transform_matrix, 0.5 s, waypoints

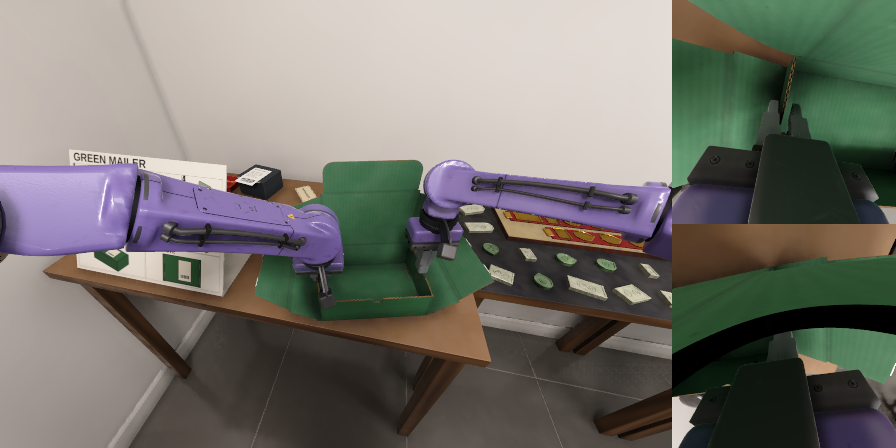R 494 -217 76, 1 0 -100, 1 -100 0, 0. L 503 12 49, 38 -1 -92, -1 -100 0, 16. Base. Camera 133 -4 496, 78 -4 -63, -5 -100 0
right matrix: 1.000 0.007 0.009 0.494 0.007 -1.000 -0.002 -0.217 0.009 0.002 -1.000 0.076; gripper: 0.000
left matrix: 0.924 -0.014 0.382 0.503 -0.012 -1.000 -0.009 0.012 0.382 0.003 -0.924 0.049; gripper: 0.016
base: 0.000 0.000 0.000

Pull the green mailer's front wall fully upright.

right matrix: 1.000 0.006 0.004 0.496 0.006 -1.000 -0.002 -0.218 0.004 0.002 -1.000 0.069
left matrix: 0.938 -0.014 0.348 0.497 -0.003 -0.999 -0.032 0.011 0.348 0.029 -0.937 0.099
